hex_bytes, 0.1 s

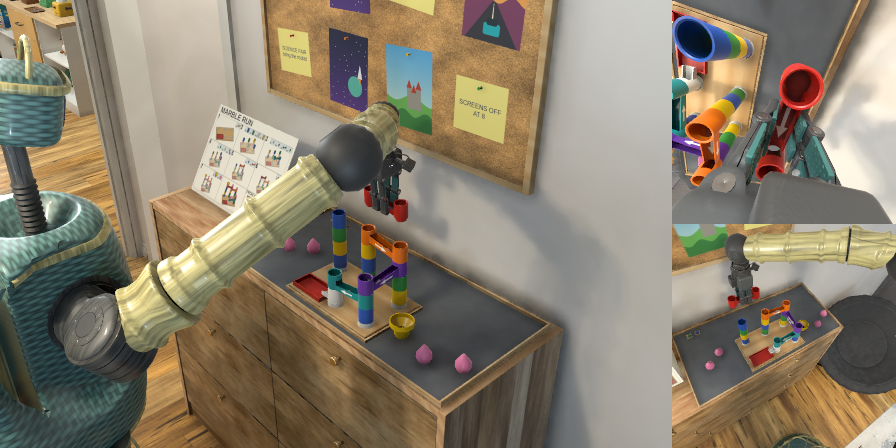R 105 821 1551, 5 100 4, 76 -6 65, 22. Base. Camera 1026, -1 49 87, 100 3 0

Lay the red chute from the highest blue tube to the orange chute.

7DD74D7498347FE800FFC800800800
